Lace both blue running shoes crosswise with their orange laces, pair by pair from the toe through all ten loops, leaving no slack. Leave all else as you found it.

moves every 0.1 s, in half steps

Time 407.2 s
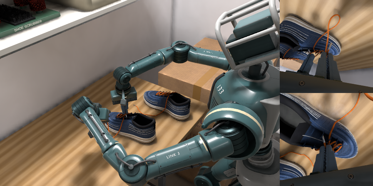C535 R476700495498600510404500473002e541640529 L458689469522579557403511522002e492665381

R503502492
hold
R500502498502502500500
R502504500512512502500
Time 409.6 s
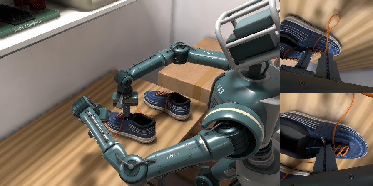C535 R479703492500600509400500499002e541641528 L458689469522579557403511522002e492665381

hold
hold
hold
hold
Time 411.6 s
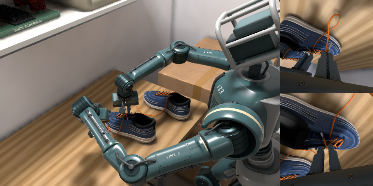C535 R478699494496595531401500487011e539637522 L458689469522579557403511522002e492665381

hold
R501504504512496502503
R501510508522492504500
R499512508524490504495
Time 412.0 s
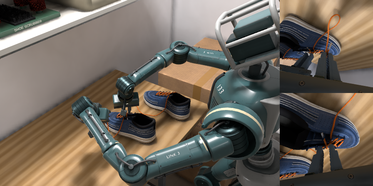C535 R478700495494592538401500485014e539637520 L458689469522579557403511522002e492665381

R499512506520492502500
R499512504512496500500
R500510502504498501500
hold
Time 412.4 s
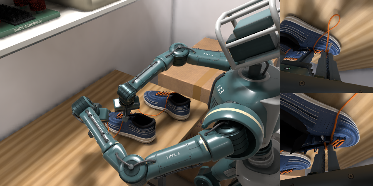C535 R478703496491588546402500481008e538638518 L458689469522579557403511522002e492665381

R500502500
R500502500
R500502500500500500492
R500500500
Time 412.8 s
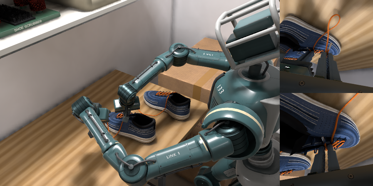C535 R478703496491588546402500481005e538638518 L458689469522579557403511522002e492665381

hold
hold
R502498498500508500500
R505494497500520500500
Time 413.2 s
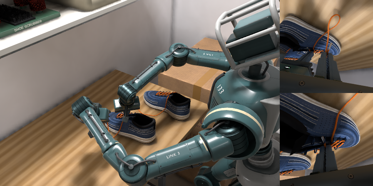C535 R478703496492588546401500483002e538638517 L458689469522579557403511522002e492665381

R505496493492522499500
R504502491478514498500e503500515
R501504492468508498500
R501504492464508499500
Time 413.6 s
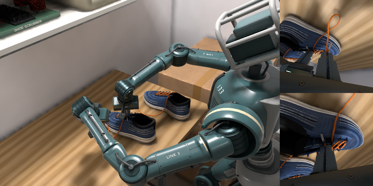C535 R479703494498594534400500494002e539639520 L458689469522579557403511522002e492665381

R502504490464508499500
R502504488464506499500
R502502490472504499500
hold
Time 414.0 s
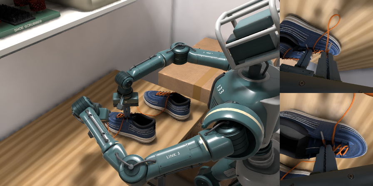C535 R479703492500600510400500499002e541642528 L458689469522579557403511522002e492665381

R500502498498500500510
R500500498500500500507
hold
R500500500500500500497
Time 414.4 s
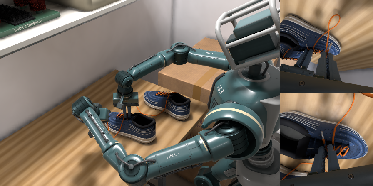C535 R479703492500600509400500499008e541642528 L458689469522579557403511522002e492665381

hold
R502500500500500500505
R502494500
R500486500502500498500
